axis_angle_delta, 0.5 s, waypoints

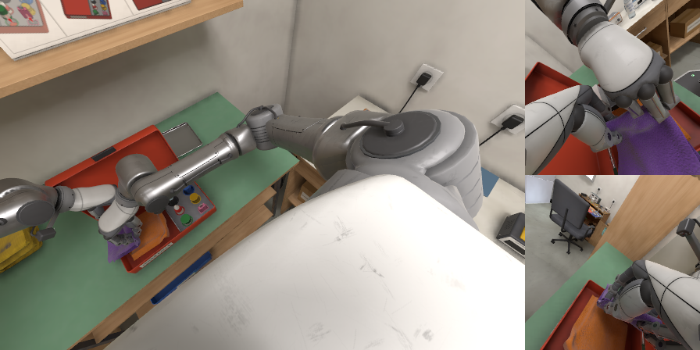R 464 156 106, 0 11 -99, -3 99 11, 0, tips 17 42 134, 25 61 134, 7 56 137, -12 47 60. L 552 158 107, -1 11 -99, -2 99 11, 0, tips 16 -35 135, 26 -50 135, 9 -52 136, -11 -47 60. Base. Head -40 60. Camera 108 -42 711, 39 -32 -86, -64 -77 0

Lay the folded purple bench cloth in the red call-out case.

right position: 0.1 -4.6 -3.9; rotation: 1.00 0.07 0.03 3.3; gripper: 0.0; thumb: 0.2 1.8 -0.7; index: 0.0 -0.5 -0.1; middle: -0.1 -1.1 -0.5; ring: 0.0 0.0 0.0
left position: 0.1 -4.6 -3.9; rotation: 0.99 -0.11 0.00 3.1; gripper: 0.0; thumb: 0.2 -2.0 -0.6; index: -0.3 0.7 -0.3; middle: -0.2 1.0 -0.5; ring: 0.0 0.0 0.0
base: 0.0 0.0 0.0
